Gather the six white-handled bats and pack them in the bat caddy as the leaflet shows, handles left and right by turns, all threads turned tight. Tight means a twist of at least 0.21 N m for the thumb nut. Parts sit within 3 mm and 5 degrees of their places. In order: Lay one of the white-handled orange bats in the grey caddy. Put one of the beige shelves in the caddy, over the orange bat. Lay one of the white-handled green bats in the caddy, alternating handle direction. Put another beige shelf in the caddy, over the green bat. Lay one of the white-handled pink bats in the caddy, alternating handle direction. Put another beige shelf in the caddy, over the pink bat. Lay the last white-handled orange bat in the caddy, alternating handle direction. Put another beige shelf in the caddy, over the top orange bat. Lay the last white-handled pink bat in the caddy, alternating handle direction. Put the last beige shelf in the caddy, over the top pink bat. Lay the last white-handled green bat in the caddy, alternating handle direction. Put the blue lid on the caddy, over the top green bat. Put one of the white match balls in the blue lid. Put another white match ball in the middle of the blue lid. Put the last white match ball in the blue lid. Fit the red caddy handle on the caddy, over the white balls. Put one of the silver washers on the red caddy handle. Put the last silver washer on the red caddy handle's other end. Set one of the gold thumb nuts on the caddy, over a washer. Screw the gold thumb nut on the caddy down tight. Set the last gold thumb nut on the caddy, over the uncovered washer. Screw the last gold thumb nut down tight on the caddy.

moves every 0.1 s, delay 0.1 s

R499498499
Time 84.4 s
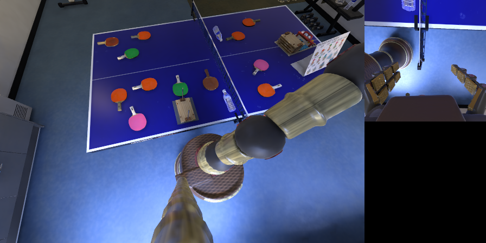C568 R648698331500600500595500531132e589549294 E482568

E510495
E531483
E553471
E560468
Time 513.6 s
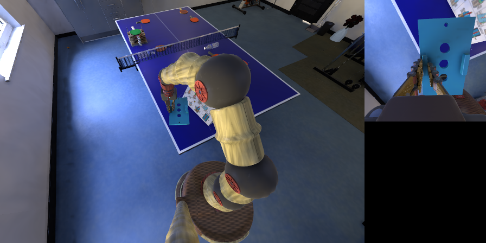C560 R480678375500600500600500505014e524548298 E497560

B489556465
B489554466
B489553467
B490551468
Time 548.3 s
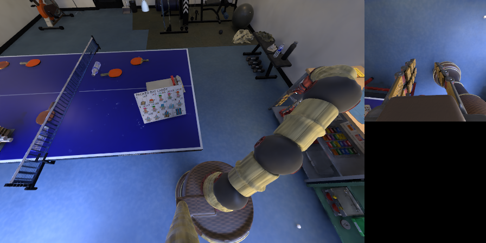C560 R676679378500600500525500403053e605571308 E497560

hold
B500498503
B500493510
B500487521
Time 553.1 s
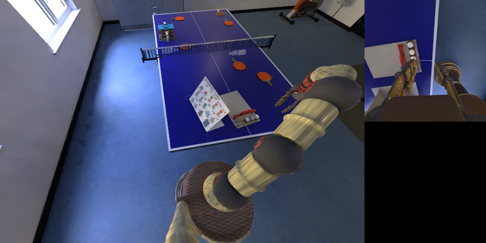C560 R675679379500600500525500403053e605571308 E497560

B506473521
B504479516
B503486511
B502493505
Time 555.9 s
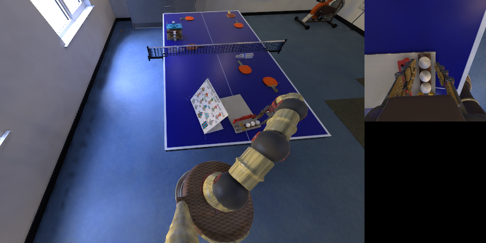C561 R677744389500600500526500403053e617613325 E497560

hold
hold
R498497499
R497497499
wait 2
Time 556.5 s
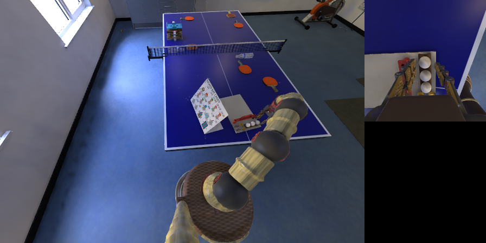C561 R676743389500600500526500403053e617613325 E497560

hold
R499499498
R499500499
R499501499
R499502499
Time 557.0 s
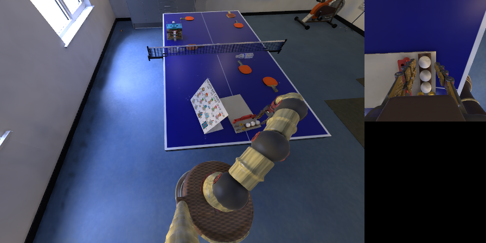C561 R676744389500600500526500403053e617613325 E497560

R499503499
R499503499
R499503500
R499503500
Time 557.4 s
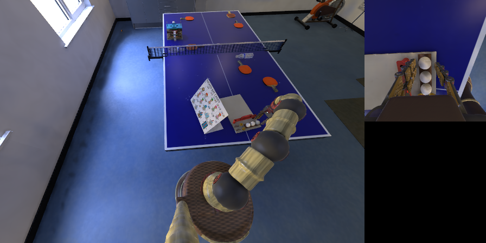C561 R676746389500600500526500403053e617615325 E497560

R499503499
R499503498
R499503498
R499503499
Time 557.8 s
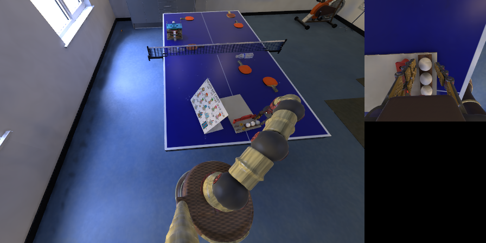C561 R676748389500600500526500403053e618617326 E497560

R499503499
R498503499
R499503499
R499502499
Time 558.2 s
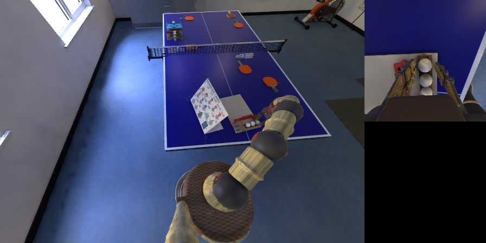C561 R676751389500600500526500403053e618619326 E497560

R499501499
hold
hold
R499498498500500500482
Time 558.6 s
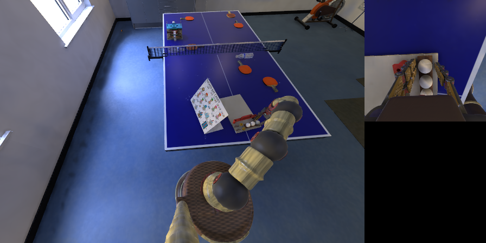C561 R676752389500600500526500403053e618620326 E497560

hold
hold
hold
hold
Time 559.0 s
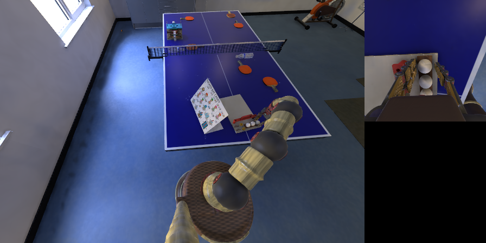C561 R676752389500600500526500403051e618620326 E497560

hold
hold
R499498499
hold
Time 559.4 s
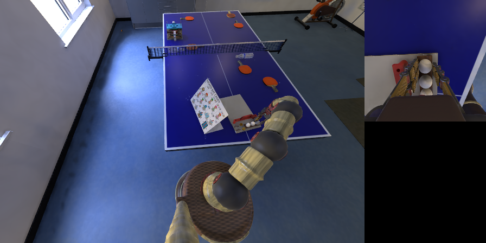C561 R676752389500600500526500403037e618620326 E497560

hold
hold
hold
R499491499
R499482499
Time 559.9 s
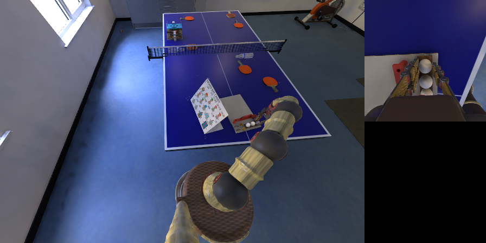C561 R676752389500600500526500403036e618620326 E497560

R499469499
R499459498
R499449498
R499445498
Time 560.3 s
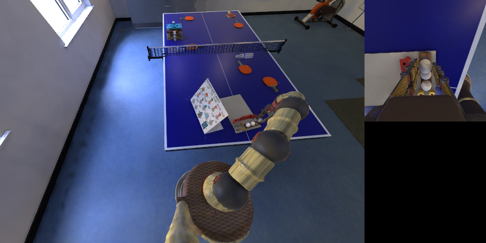C561 R676738389500600500526500403036e616611324 E497560

R499443499
R499443499
R499443499
R499442499
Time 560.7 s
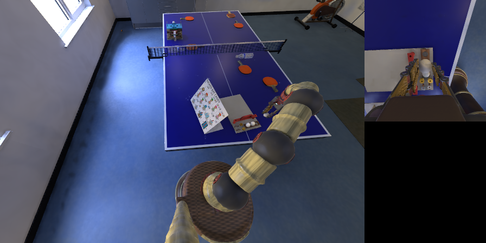C561 R676715389500600500526500403036e613595321 E497560

R496443499500499501500
R492445499
R483451499499497500500
R472459499499494500500
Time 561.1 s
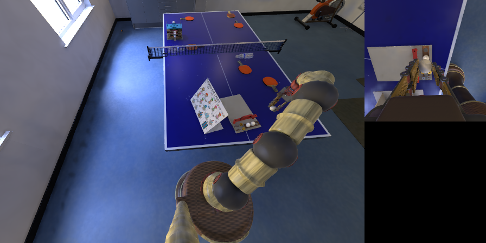C561 R674691389500600501527501404036e609582317 E497560

R458473499499491500500
R449485499500489501500
R444493498500489501500
R444496498500489500500
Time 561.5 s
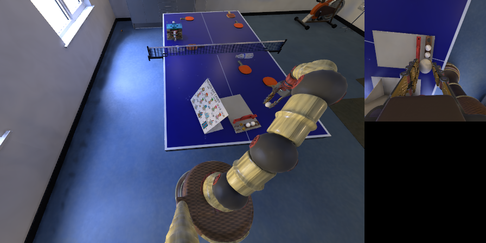C561 R656682389500600501540500409036e598569313 E497560

R444496498499488500500
R444496498499488501500
R444497499500489501500
R444497499500489501500
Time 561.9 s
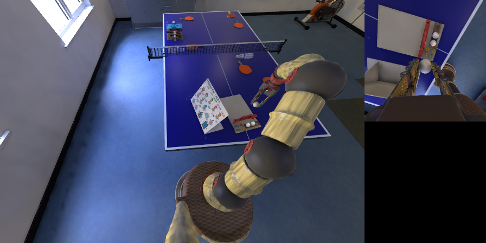C561 R633681388501600500556500417036e585560310 E497560

R444497498500489501500
R444497498500488501500
R444497498500488501500
R445497499500489501500
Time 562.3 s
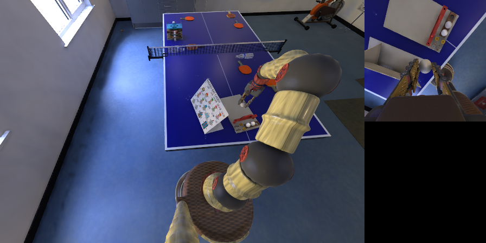C560 R609681388501600500569500428036e574554307 E497560

R445496499500489501500
R444496498500489501500
R444497498500489501500
R444497498500488501500
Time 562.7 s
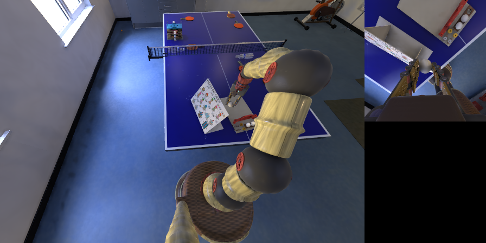C560 R585680388500600500580500440036e563550304 E497560

R445497499500488501500
R445497499500489501500
R445497499500489501500
R445496499500489501500
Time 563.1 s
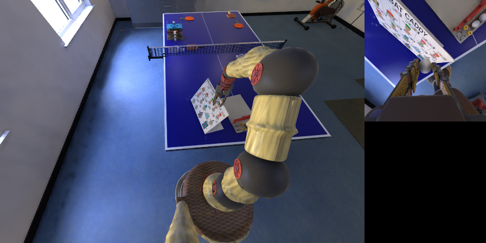C560 R562679388501600500589500455036e554548302 E497560

R445497499500489501500
R445497499500488501500
R446497499500488501500
R446496499500489501500
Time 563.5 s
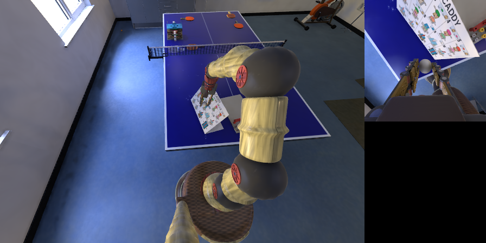C560 R538678388501600500596499472036e545547302 E497560

R446497499500489501500
R446497499500489501500
R447497499500489501500
R448496499500489501500
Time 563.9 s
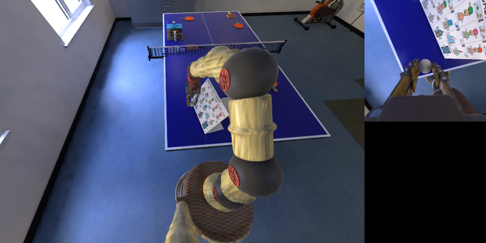C560 R514678387501600500599499488036e536548302 E497560

R453497499500490501500
R460498499500491501500
R472497500500494502500
R484497499500496502500
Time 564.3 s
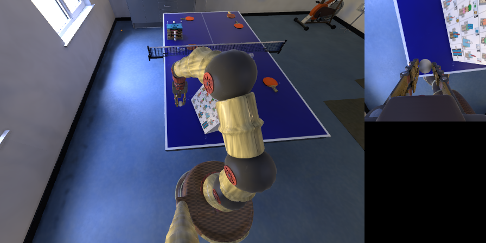C560 R495677387501600500600499502036e527550304 E497560

R494497499
hold
hold
hold
